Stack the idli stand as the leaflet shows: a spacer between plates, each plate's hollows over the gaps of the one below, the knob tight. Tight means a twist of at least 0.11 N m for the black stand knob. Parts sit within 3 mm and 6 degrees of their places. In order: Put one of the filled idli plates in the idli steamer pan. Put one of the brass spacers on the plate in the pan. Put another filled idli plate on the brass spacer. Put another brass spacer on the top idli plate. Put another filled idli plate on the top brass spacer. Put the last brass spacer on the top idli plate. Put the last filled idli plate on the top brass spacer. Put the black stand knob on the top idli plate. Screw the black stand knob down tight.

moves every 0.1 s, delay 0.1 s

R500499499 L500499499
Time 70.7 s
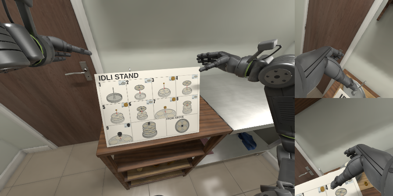C540 R555537344409532527523485596081t513490603i518589604m503590605r489590602l476588586e619586273 L449522329542539582588503453081t513510603i518411604m503411605r489410602l476412586e388524246 E491540

R500498499 L500498499
R500495499e500496500 L500495499e500496500
R499490498e500491500 L499490498e500491500
R499484498e500485500 L499485498e500485500
R499479498e500480500 L499480498e500480501
R500474499e500475501 L500474499e500475501
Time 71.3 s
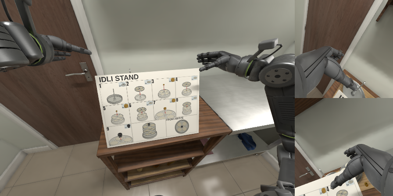C540 R555537344409532527523485596081t513490603i518589604m503590605r489590602l476588586e619585273 L449522329542540581588503453081t513510603i518411604m503411605r489410602l476412586e388523246 E491540

R500469499e501470501 L500469499e501472501
R500467499e501468502 L500467499e501471501
R500468499e501469501 L500468498e501471500
R500470498e500471501 L499470498e500472500
R500471498e500472500 L499471498e500473500
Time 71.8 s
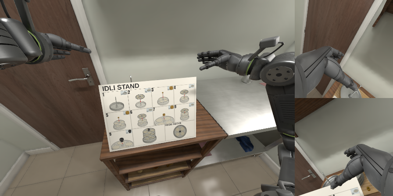C540 R555535344409532527523485596081t513490603i518589604m503590605r489590602l476588586e620585274 L449521329542540581588503453081t513510603i518411604m503411605r489410602l476412586e388523246 E491540

R499471498e500472500 L499472499e500473501
R499471499e500471500 L500471499e500472501
R499470499e500471501 L500471499e500471501
R500472499e500472500 L500472499e500472500
R500473499e500474500 L499473498e500473500
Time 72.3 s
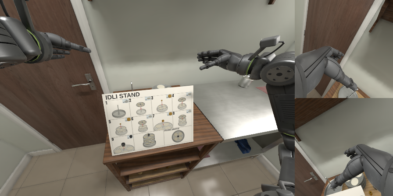C540 R554535344409532527523485596081t513490603i518589604m503590605r489590602l476588586e620584274 L449521329542540581588503453081t513510603i518411604m503411605r489410602l476412586e388523246 E491540

R500472498e500473500 L499472498e500473500
R500472498e500473500 L499472498e500473501
R500471498e500472501 L500471499e500472501
R499472499e500473500 L500473499e500473501
R499472499e500472501 L500472499e500473501
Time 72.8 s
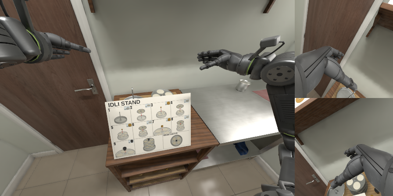C540 R555535344409532527523485596081t513490603i518589604m503590605r489590602l476588586e620584274 L449521329542540581588503453081t513510603i518411604m503411605r489410602l476412586e388523246 E491540

R500473499e500473500 L500473498e500473501
R500472498e500473500 L499472498e500473500
R500472498e500473500 L499473498e500473500
R499472498e499473500 L499473498e500473500
R499471498e500471501 L500471499e500472501
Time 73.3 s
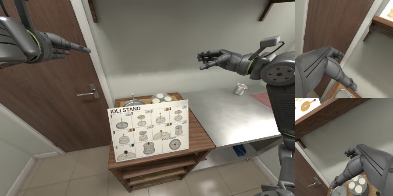C540 R555535344409532527523485596081t513490603i518589604m503590605r489590602l476588586e620584274 L449521329542540581588503453081t513510603i518411604m503411605r489410602l476412586e388523246 E491540

R499472499e500473501 L500472499e500472501
R500472499e500473501 L500472499e500473501
R500473499e500473500 L499473498e500473500
R500472498e500473500 L499472498e500473500
R500473498e499474500 L499473498e500474501
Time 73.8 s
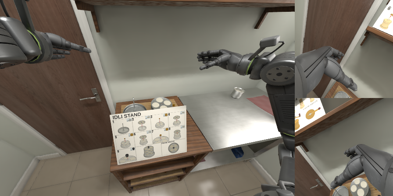C540 R555535344409532527523485596081t513490603i518589604m503590605r489590602l476588586e620584274 L449521329542540581588503453081t513510603i518411604m503411605r489410602l476412586e388523246 E491540

R500477498e498477499 L500477498e499474501
R499482498e498482498 L500482498e499479501
R499488499 L500488499e499485501
hold
hold
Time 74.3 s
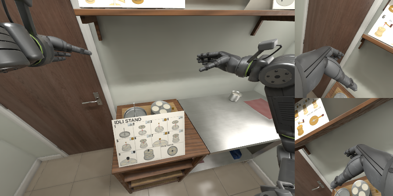C540 R555537344409532527523485596081t513490603i518589604m503590605r489590602l476588586e619586273 L449522329542540582588503453081t513510603i518411604m503411605r489410602l476412586e388524246 E491540

hold
hold
hold
B500499501
B499494508
R500499498 B498487521
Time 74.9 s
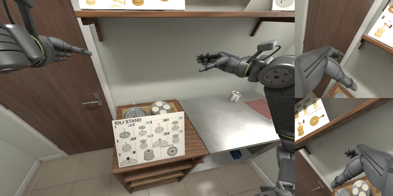C540 R555537344409532527523485596081t513490603i518589604m503590605r489590602l476588586e619586273 L449523329542540581588503453081t513510603i518411604m503411605r489410602l476412586e388524246 E491540

B497478534
B496470545
B495463555
B494457563
L502499499 B494453570
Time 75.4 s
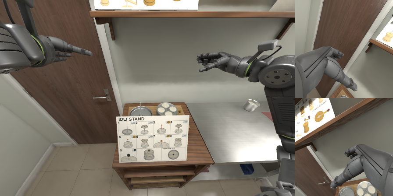C540 R555537344409532527523485596081t513490603i518589604m503590605r489590602l476588586e619586271 L449523329542539581588503453081t513510603i518411604m503411605r489410602l476412586e387524249 E491540

B494451574
B494450576
B495450576
B495451573
B494455567
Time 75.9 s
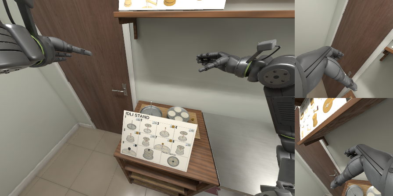C540 R554537344409532527523485596081t513490603i518589604m503590605r489590602l476588586e618586271 L449523329542539582588503453081t513510603i518411604m503411605r489410602l476412586e386524250 E491540

B495460560
B496466551
B496473540
B497482528
B498491515
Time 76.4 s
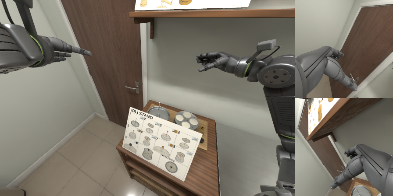C540 R554537344409532527523485596081t513490603i518589604m503590605r489590602l476588586e618586272 L448522329542540581588503453081t513510603i518411604m503411605r489410602l476412586e386524247 E491540

hold
hold
hold
hold
hold
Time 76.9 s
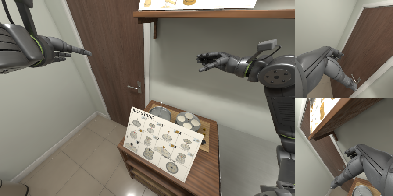C540 R555537344409532527523485596081t513490603i518589604m503590605r489590602l476588586e620586273 L449523329542540581588503453081t513510603i518411604m503411605r489410602l476412586e388524246 E491540

hold
hold
hold
hold
Rm500499500
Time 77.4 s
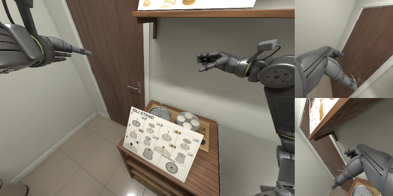C540 R554537344409532527523485596081t513490603i518589604m503590605r489590602l476588586e619586273 L449522329542540581588503453081t513510603i518411604m503411605r489410602l476412586e388524246 E491540

Ri498500500m500487500r500493501l500499501
Ri497500500m500460488r500468497l501483506
Ri496500500m501454471r501447475l505457499
Ri497500500m502466461r502456458l506448476
Rm502486470r501479462l504466460
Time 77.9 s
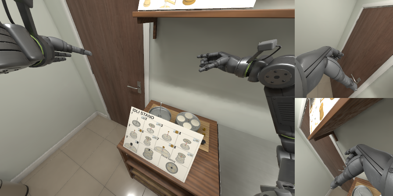C540 R554537344409532527523485596064t513490603i514589604m504544585r491544588l480555590e619586273 L449523329542540581588503453081t513510603i518411604m503411605r489410602l476412586e388524246 E491540

Rr500497480
Rr500500492l500501485
Rr501500496
Rr501500498
R497501499500499499500r500500499l500500499
R493503501499498498500r500500499
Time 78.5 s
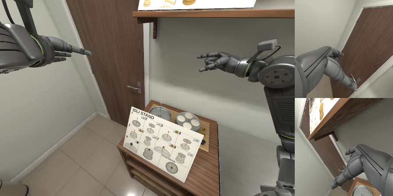C540 R554537344409532527523485596061t513489603i513589604m506537563r492534556l482533551e619586273 L449523329542540581588503453081t513510603i518411604m503411605r489410602l476412586e388524246 E491540

R487507503499497497500
R482510506498496495500
R476515508498495493500
R472519509497494491500
R468524509497493489500e497487515
